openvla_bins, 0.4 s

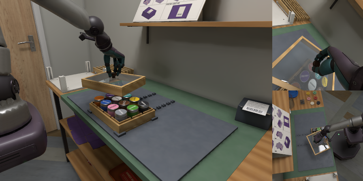R -109 -82 802, 1 94 35, 55 -30 78, 22, tips 17 28 126, 21 65 127, 4 64 127, -10 41 66, -21 39 59. Base. Camera 394, -1 -93 -37

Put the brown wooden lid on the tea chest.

144 145 89 127 170 145 18 128 128 128 128 128 128 128 128 128 128 128 128 128 128 128 128 128 128
